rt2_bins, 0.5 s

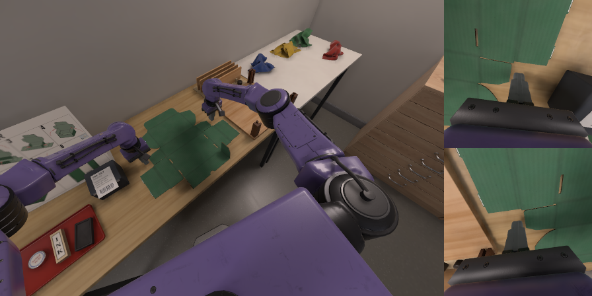R 684 -254 38, 13 4 -99, -27 96 0, 0. L 578 130 37, 0 0 -100, -27 96 0, 0. Base. Camera 112 -31 692, 48 -24 -84, -45 -89 0

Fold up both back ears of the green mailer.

0 125 138 114 128 128 128 255 131 118 114 128 128 128 255 128 128 128
